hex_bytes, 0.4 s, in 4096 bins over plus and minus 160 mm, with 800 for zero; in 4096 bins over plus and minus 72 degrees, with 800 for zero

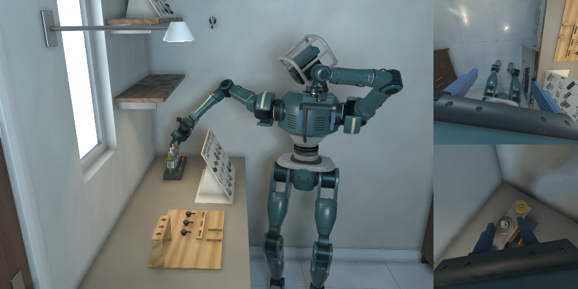R -262 738 2093, -45 77 45, 71 1 70, 47. L 392 422 1395, 0 100 0, -94 0 33, 110. Base. Camera 1683, 0 34 94, 100 1 0

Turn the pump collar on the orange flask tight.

82880280D7F65F47FC935800800800800800800000800800800
